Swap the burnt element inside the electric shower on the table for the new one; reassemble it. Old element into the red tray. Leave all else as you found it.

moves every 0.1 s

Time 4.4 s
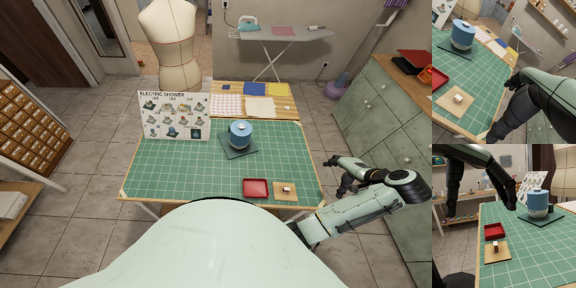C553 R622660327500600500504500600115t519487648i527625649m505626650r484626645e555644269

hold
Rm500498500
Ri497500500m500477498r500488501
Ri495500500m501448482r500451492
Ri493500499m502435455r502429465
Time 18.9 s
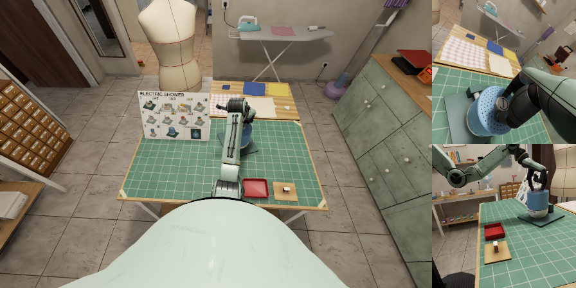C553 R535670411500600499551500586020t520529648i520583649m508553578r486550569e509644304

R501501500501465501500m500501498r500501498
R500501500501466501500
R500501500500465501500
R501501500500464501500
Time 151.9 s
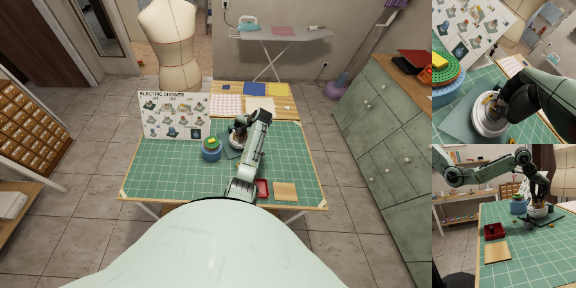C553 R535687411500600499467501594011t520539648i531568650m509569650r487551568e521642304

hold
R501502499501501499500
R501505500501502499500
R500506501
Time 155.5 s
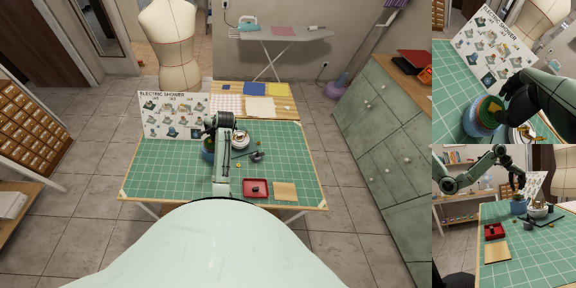C553 R494673394500600500468500595036t520529649i531584650m509583650r487549579e504653290

R500521500500499500500
R500523500
R500519500
R500510500500500500500
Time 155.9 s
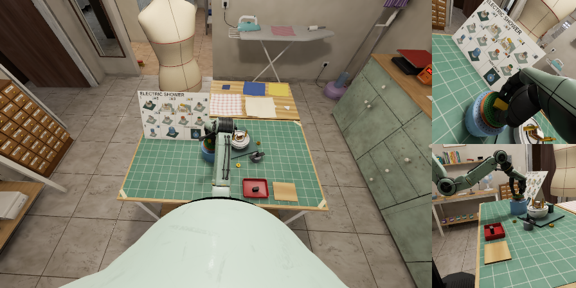C553 R494682394500600500468500595036t520529649i531584650m509583650r487549579e503654287

hold
Rm499501500
hold
Rt500502500i500497500m499498500
Rt500505500i500494500m500495500
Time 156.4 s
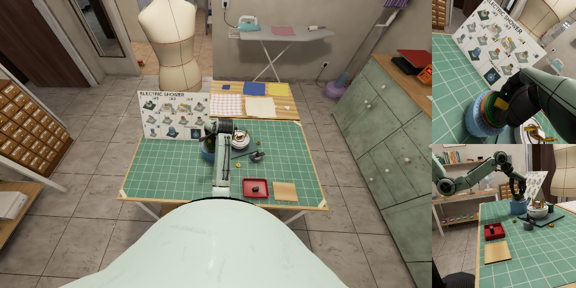C553 R494682394500600500468500595034t520529649i531583650m508583650r487549580e503654287

hold
Rt500505500i500494500m500495500
Rt500505500i500494500m500495500
Ri500494500m500495500
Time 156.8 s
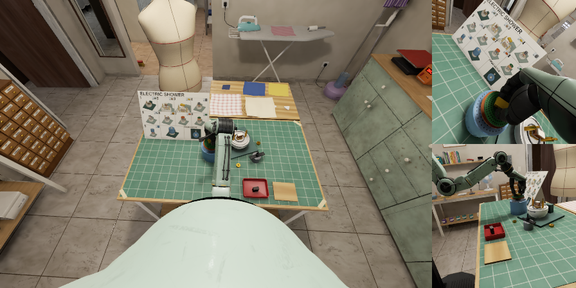C553 R494682394500600500468500595022t520534649i531576650m508576650r487549580e503654287

Rt500505500i500493500m500495500
Rt499500500i500498500m500494500
Rt500505499i499497499m500498499
Rt500509497i499497498m500498498r500500497
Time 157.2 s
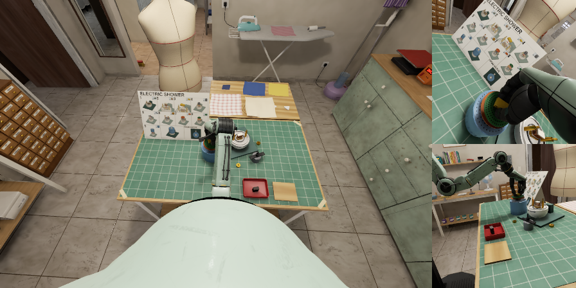C553 R494682394500600500468500595020t520534649i531573650m508573650r487549579e503654287

R500500499t501511497r500500496
R502492500t501511498i499495499m500496499
R505483502t501509498i499494499m500495498r500500497
R514483506r500500497
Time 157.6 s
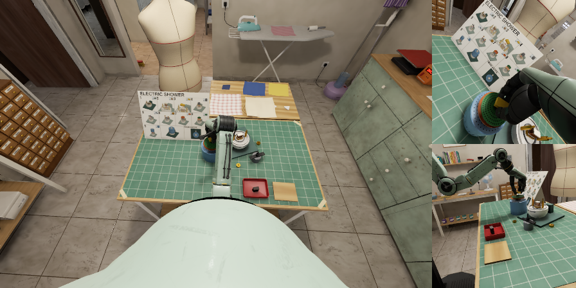C553 R495677394500600500467500595019t520536649i531573651m508574650r487549575e504654288

R525490510
R537496515r500501497
R546498519m500496499r500501497
R550499521
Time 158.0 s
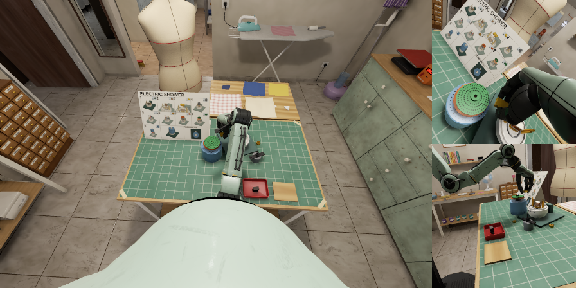C553 R513676402500600500467500595019t519535649i531573651m508574650r487550571e510650295

R550499520r500501497
R547499518
R542501516
R529509511r500501498
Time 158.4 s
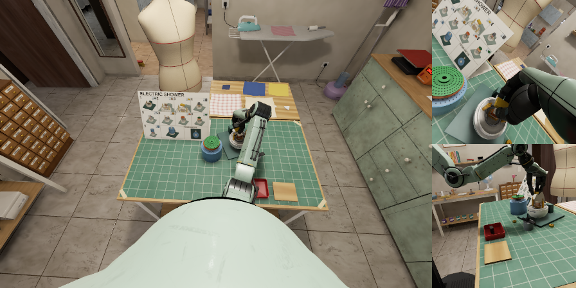C553 R533676410500600499467500595019t519535649i531573651m508574650r487550569e520643304

R515518506
R505523502
R501522500
R500514499
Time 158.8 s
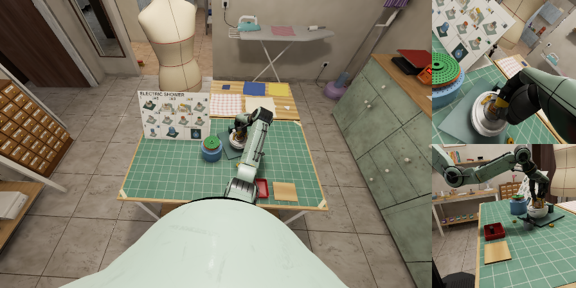C553 R535686410500600499467501595019t520535649i531573651m509574650r487551567e521642304

hold
hold
hold
R500502501500502500500
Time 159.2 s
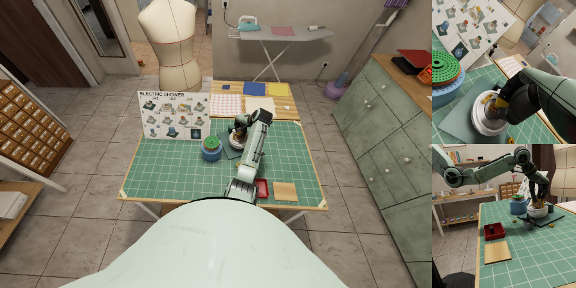C553 R535686411500600500468500595019t520535649i531573651m509574650r487551567e521643304

R500505502500503500500
R500506501500502500500
R500505500
R500503500
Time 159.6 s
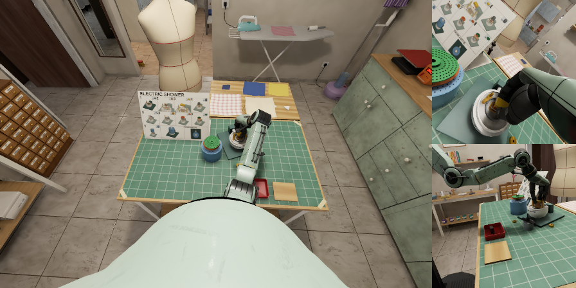C553 R535688411500600500470500596019t520535649i531573651m509574650r487551567e521643303

hold
hold
R500501500t501507499i500496499m499496499
R500502500t500502500i500499500m500499500
Rt500499500i500501500m500501500
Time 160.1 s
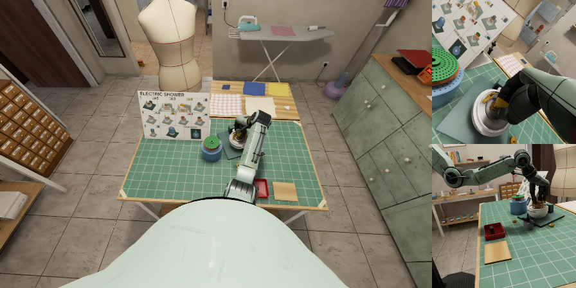C553 R535689411500600500470500596020t519535649i531573651m508574650r487551567e521643303

hold
Rt500499500i500501500m500501500
R500499500i500501500m500501500
R500488500t500497500i500503500m500503500
R501476499t500494499i500508499m500507499r500499504
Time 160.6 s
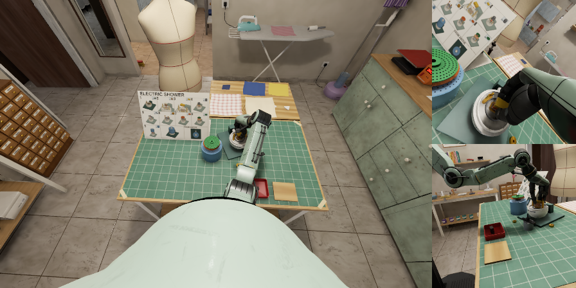C553 R535687411500600500470500596024t519533649i531575651m508576650r487551567e521643303

R504472494t500492499i500511499m500509499r500497507
R510475488t500490500i500512500m500511500r500497508
R518484479t500490500i500511500m500511500r500499507
R525493471499499500500t500489500i500511500m500511500r500500505
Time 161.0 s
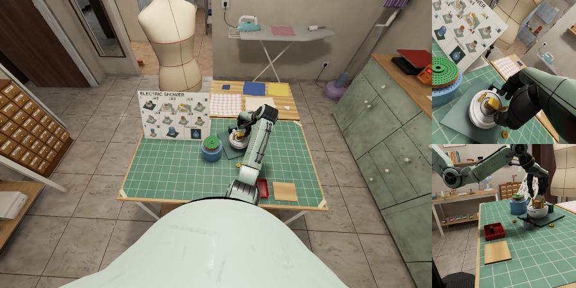C553 R540676406500600500471500596047t519522649i531588650m508588650r487548576e523644302

R531499465t500491500i500509500m500509500r500500504
R532502463500499500500t500495500
R528509467
R523517473499499500500
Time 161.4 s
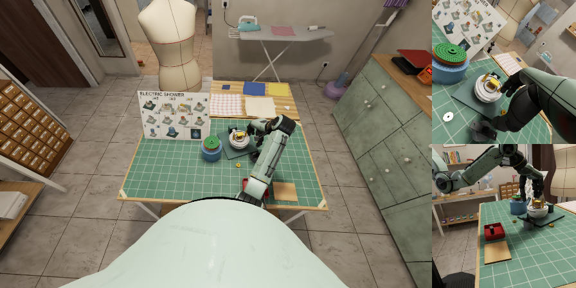C553 R553677391500600501469499595063t519515649i531597650m508597650r487548579e526648292

R517530480
R512539486499499500500
R507537492
R503528497
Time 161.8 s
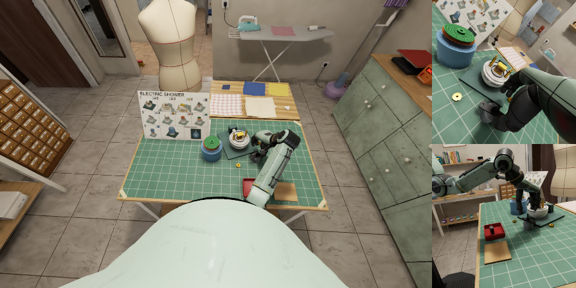C553 R559692384500600500468500595063t519515649i531597650m508597650r487548579e527651287

R500515499
hold
hold
R500500500
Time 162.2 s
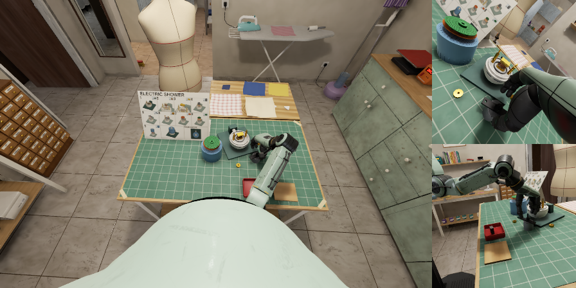C553 R559696384501600500468500595063t519515649i531597650m508597650r487548579e526651286

hold
R500505500500499500500
R500512500500498500500
R500518500500498500500
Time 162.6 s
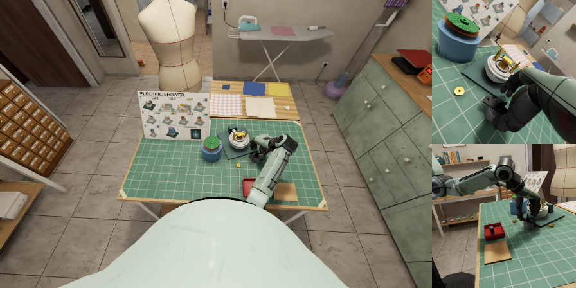C553 R559700384501600500466500594063t519515649i531597650m508597650r487548579e526651286

R500520500
R500519500500499500500
R500516500
R500510500
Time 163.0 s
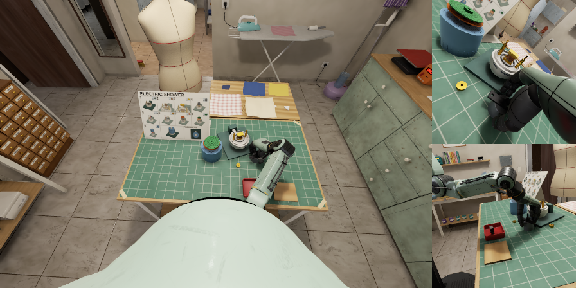C553 R559707384500600499465501594063t519515649i531597650m508597650r487548579e527651286

R500504500
hold
hold
Rt500504500i500498500m500498500
Rt500507500i500495500m500495500
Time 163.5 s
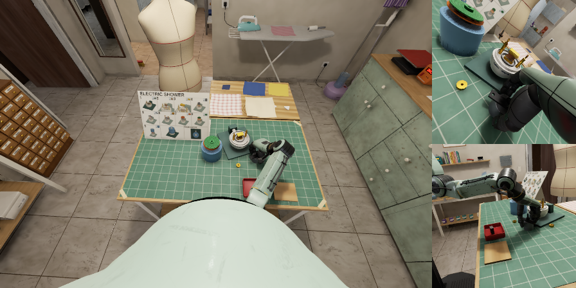C553 R559708384500600500465501594061t519516649i531596650m508596650r487548579e526651286

hold
Rt500505500i500494500m500495500
Rt500504500i500494500m500495500
Ri500494500m500495500
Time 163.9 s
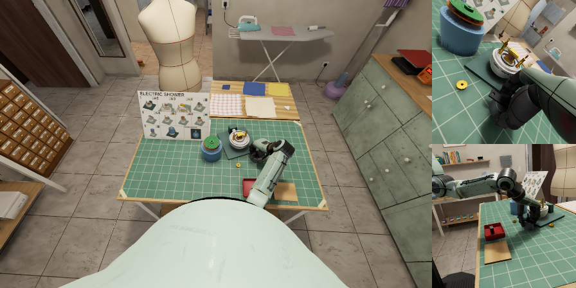C553 R559708384500600500465501594048t519522649i531589650m508590650r487548579e526651286

Rt500503500i500494500m500495500
Rt500499500i500499500m500499500
Rt501505499i499498499m500498499r500500499
Rt501511499i499496499m500497499r500500497
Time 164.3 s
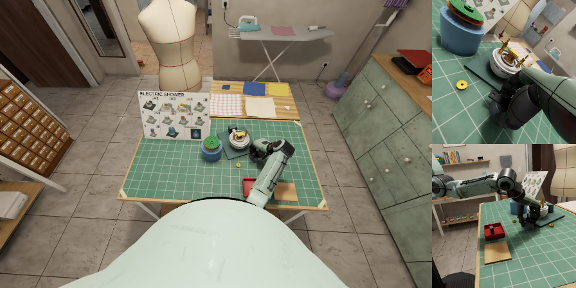C553 R559708384500600500465501594046t519522649i531587650m508588650r487548579e526651286

Rt501514498i499494499m500495499r500500496
R500494500m500495499
R500489500t501513498i499492499m499493498r500500497
R500492500m499492498r500500497
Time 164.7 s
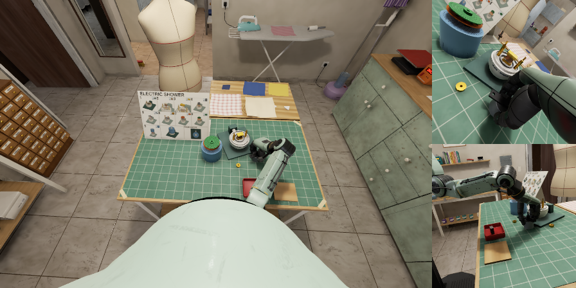C553 R559705384501600500465500594044t519524649i531587650m508588650r487548575e526651286

Rr500500497
Rr500501497
Rr500501497
R499497500
R498486502m500494498r500501497
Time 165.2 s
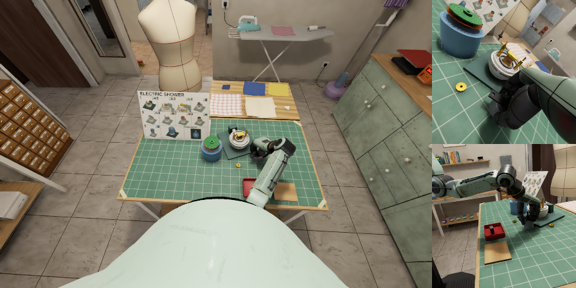C553 R559705384500600500465501594044t519524649i531586650m508587650r487549571e526651286

R496473505
R494462507
R492456508t500513498r500502499
R492454509500500501500
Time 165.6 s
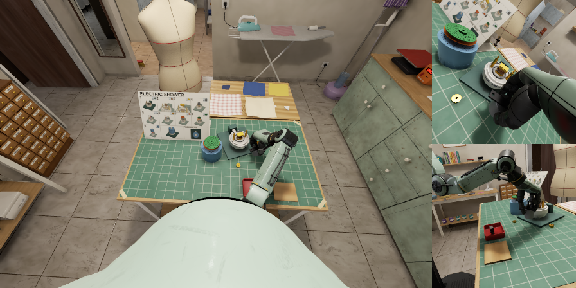C553 R556689387501600500465500594043t519524649i530585650m508587650r487550568e527650289

R491455510
R487463515
R482471521499501500500
R476482527
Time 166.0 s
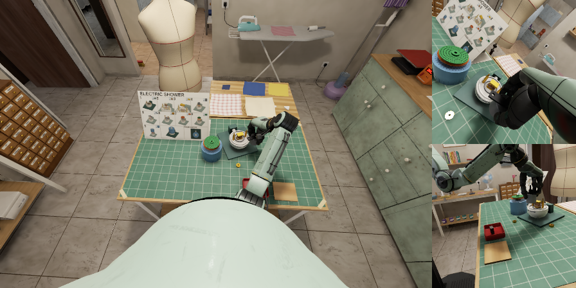C553 R550672393500600500466500594043t519524649i530585650m508588650r487552568e527646296

R471491531500501500500
R471497532
R473500529501501500500
R481506521
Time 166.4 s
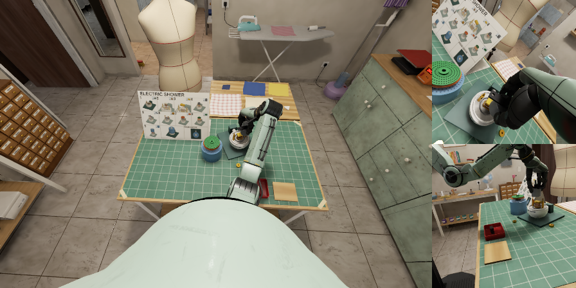C553 R538670407500600499467501594043t519524649i530585650m508588650r487552568e523641305

R489513512
R495516505
R499517501
R501511500
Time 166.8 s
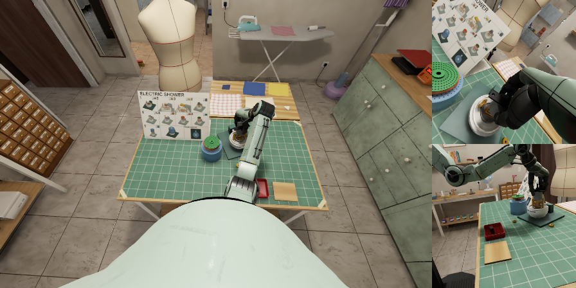C553 R535677410500600500467501594043t519524649i530585650m508588650r487552568e521642305

hold
R500500499
hold
R500501500
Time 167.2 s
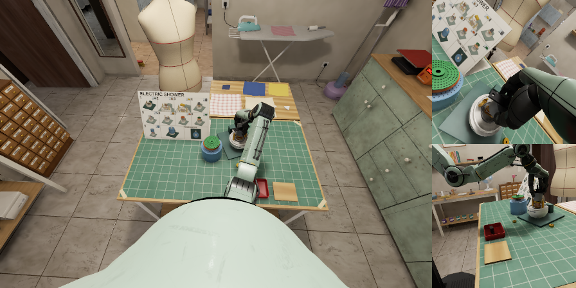C553 R535678410500600500467500594043t519524649i530585650m508588650r487552568e521642305

R500506500500501500500
R499513500500502500500
R499517500
R499517500
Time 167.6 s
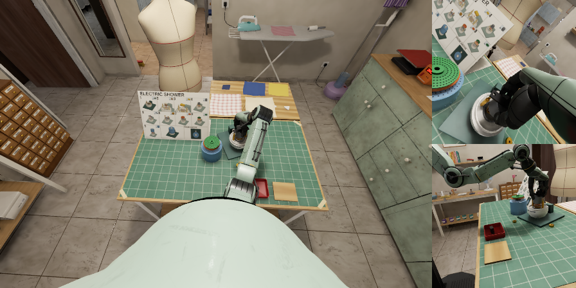C553 R535682410500600500469500595043t519524649i530585650m508588650r487552568e521643304

R500514500
R500509500
R500504500
hold
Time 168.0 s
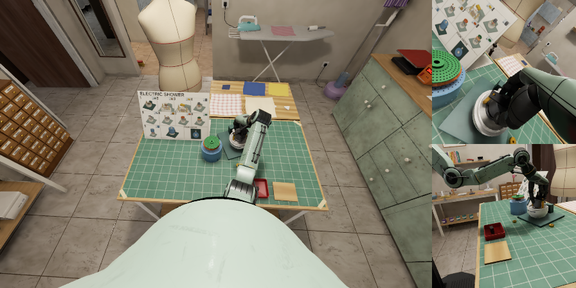C553 R535687410500600500469500595043t519524649i530585650m508588650r487552568e520643303

hold
R500500500
hold
R500501499
R499503499
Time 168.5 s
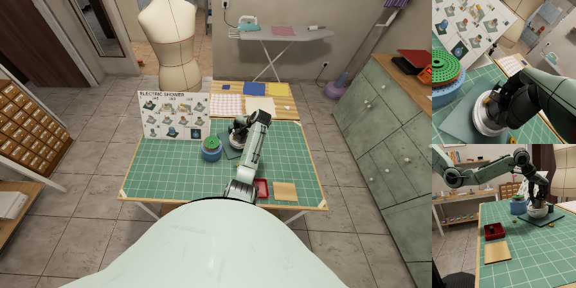C553 R535687410500600500469500595043t519524649i530585650m508588650r487552568e520643303

R499505499
R499505500
R500503500
hold
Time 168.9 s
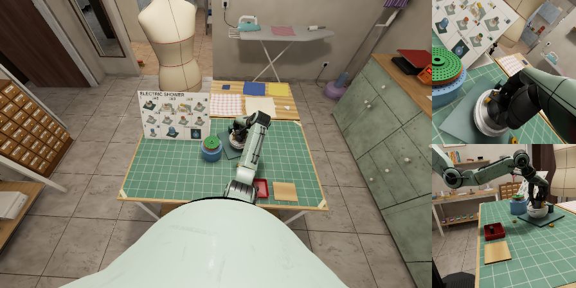C553 R534689410500600500469500595043t519524649i530585650m508587649r487552568e520644303

hold
Rt500507499i500497500m500497500
R500501500500499500500t501500500i500499500m500499500
Rt500499500i500501500m500501500
hold
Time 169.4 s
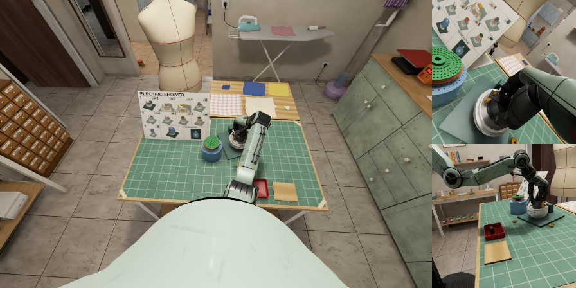C553 R534689410500600500468500595046t519522649i531586650m508589650r487552568e520644303

Rt500499500i500501500m500501500
R500498500i500502500m500501500
R500489500t500495500i500505500m500505500r500500501
R500478500t500493500i500510500m500509500r500498505
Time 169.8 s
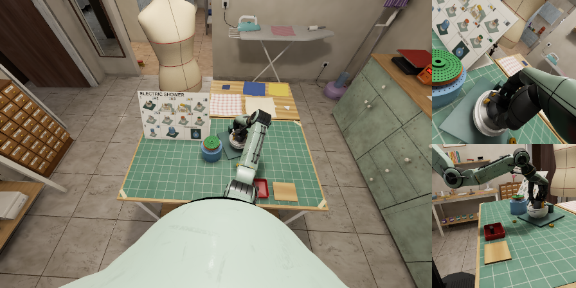C553 R534686410500600500468500595052t519520649i531590650m508592650r487552568e520644303

R500467500t500493500i500509500r500497508
R500461500t500496500m500504500r500497508
R500466501r500499506
R500478501r500500504
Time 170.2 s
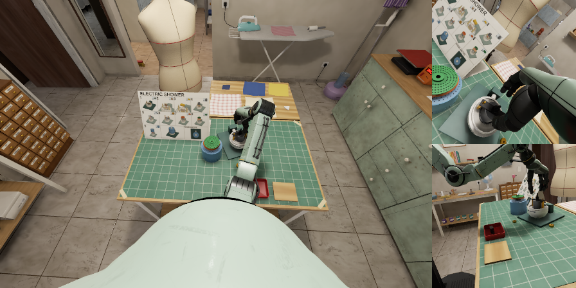C553 R534671410501600500468500595064t519514649i531597650m508598650r487549577e521642306

R500489500499500501500
hold
Rr500500501
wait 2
Rt501498500i499504500m500494498
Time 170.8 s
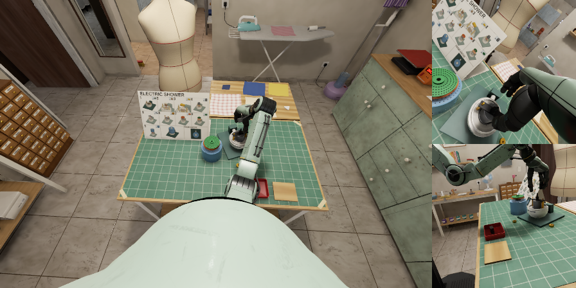C553 R534670410500600500468500595064t519514649i531597650m508598650r487549580e522641307

Rt500489501i495514501m499479487
Rt500480500i493522500m499463467
Rt500476499i491522498m500463451
Rt500483498i493514497m502477459
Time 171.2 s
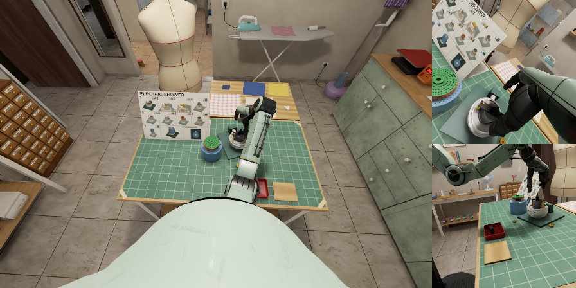C553 R534670410500600500468500595075t519495649i524619651m506561618r487549580e522641307

Rm502491477
Rm500497492
Rm500500493
R502500500t501502501i500498501
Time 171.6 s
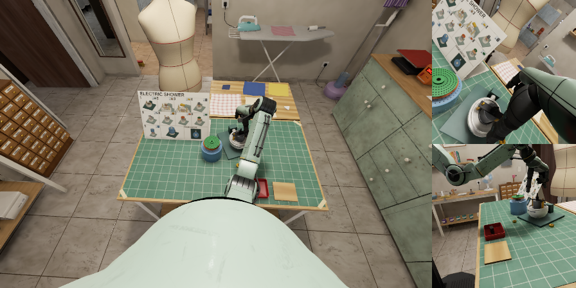C553 R534670410500600500468500595082t519487648i520624649m508552593r487549580e522641307

R514499501t501505501i500495501
R528499503t500509501i500491501m500500499
R541500504t500511501i500490501
R547503504t500509500i500490500
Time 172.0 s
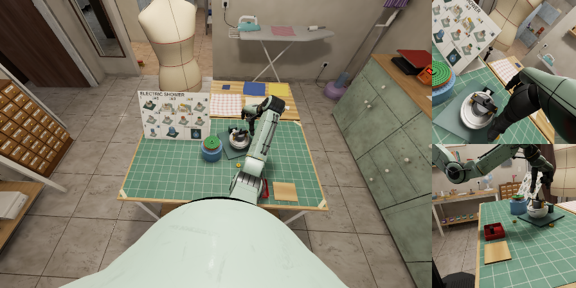C553 R546670411500600499468500595070t520495648i520615650m508553589r487549580e528637309

R543511504t500506500i500490500
R535520503t500504499i500489500
R525532502t500503498i500489500
R518542502t500506500i500489500
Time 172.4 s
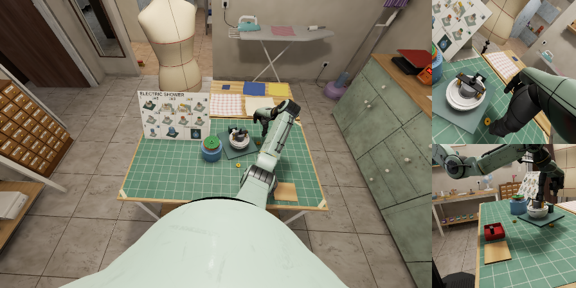C553 R562679413499600499468501595055t520503649i520602650m508553589r487549580e536632311

R515547501t500509500i500489500
R513547501501499499500t500510500i500489500
R508541501t500510500i500489500
R503532500t500510500i500495500
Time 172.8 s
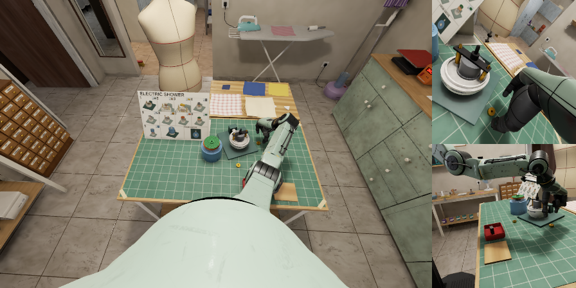C553 R567699413499600499467501594038t520513649i520588650m508553589r487549580e539628313

R501518500t500510500i500495500
Rt500510500
Rt500500499i500498500
R499501499t500503499i500494499m500500499r500500499
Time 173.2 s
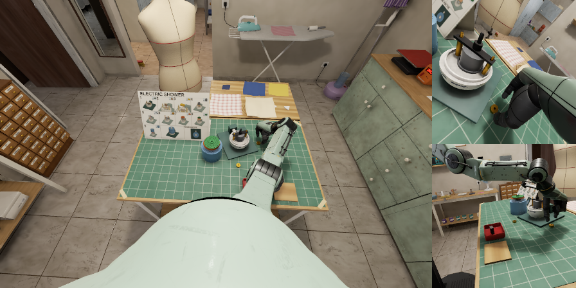C553 R568703413500600500467500594025t520524649i520584650m508553589r487549580e540627314

R499502499t500501500i500499500m500500501r500499500
R499508500t500504500m500500501
R499514500t500504500m500500501r500500501
R500517500t500502500i500498500
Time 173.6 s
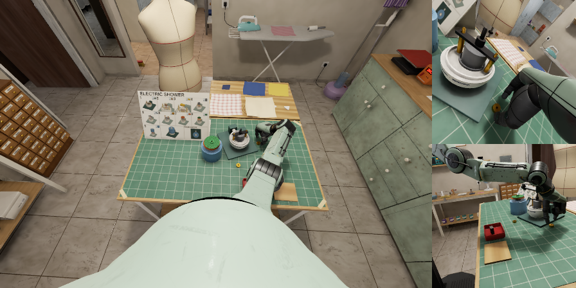C553 R568707413500600500467500594023t520526648i520583650m508552590r487548580e540626315

R500517500t500506499i500493498m500500497r500501498
R500515501t499502500i499501500m500500499r500500499
R500512500m500500501r500499500
R500505500m500500502r500500501
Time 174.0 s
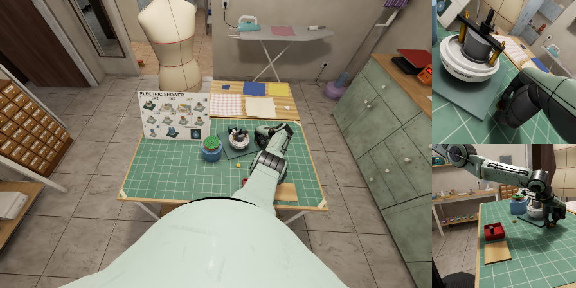C553 R567713413500600500467500594019t519529648i520582650m508552589r487548579e543620319

Rr500500501
R500502500
hold
Ri500502500
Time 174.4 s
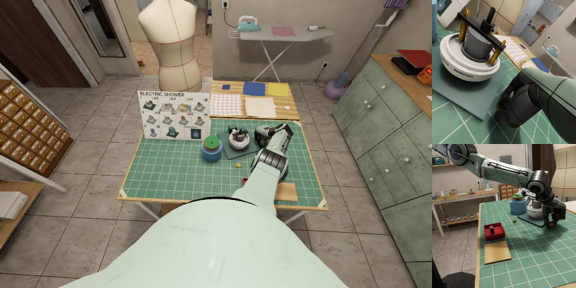C553 R568713414500600500467500594020t519529648i520582650m508552590r487548580e543619320

Rt500501500i500499500
Rt500505500i500496500
hold
Ri500496500
